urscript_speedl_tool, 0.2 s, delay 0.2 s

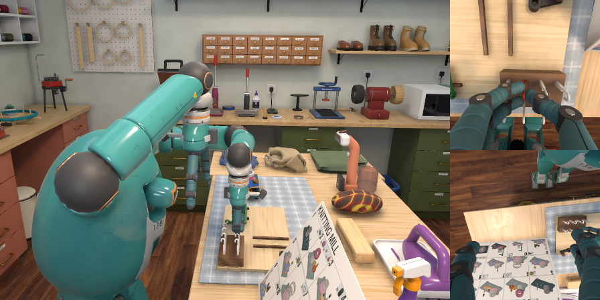R -59 322 741, 0 100 0, 9 0 100, 126, tips 0 -75 146, 12 74 147, -12 74 147. L 43 560 973, 0 100 0, -9 0 -100, 0, tips 0 8 145, 12 -8 147, -12 -8 147. Base. Camera 1540, 0 30 95, 100 -1 0

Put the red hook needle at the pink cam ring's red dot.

speedl(in_tool([0.000, 0.000, 0.000, 0.00, 0.00, 0.00]), a=5) # right
rq_move(0) # right
set_thumb([0.000, 0.000, 0.000]) # right
set_index([0.000, 0.000, 0.000]) # right
set_middle([0.000, 0.000, 0.000]) # right
speedl(in_tool([0.000, 0.000, -0.070, 0.00, 0.00, 0.00]), a=5) # left
rq_move(255) # left
set_thumb([0.000, 0.000, 0.000]) # left
set_index([0.000, 0.000, 0.000]) # left
set_middle([0.000, 0.000, 0.000]) # left
set_base([0.000, 0.000, 0.00])
